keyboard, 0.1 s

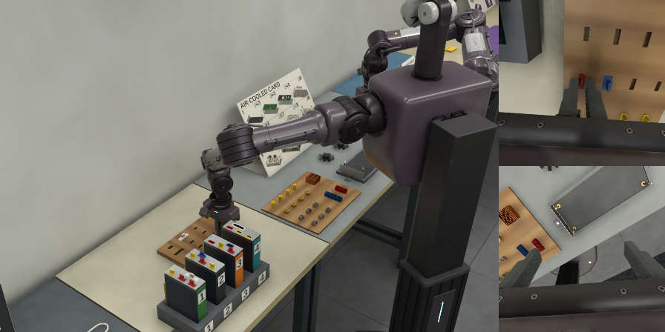R 430 982 1887, 0 100 0, 91 0 42, 110. L -84 1184 1469, 0 100 0, -80 0 60, 10. Base. Camera 1221, 0 53 85, 100 0 0

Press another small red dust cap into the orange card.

L> f1 x10
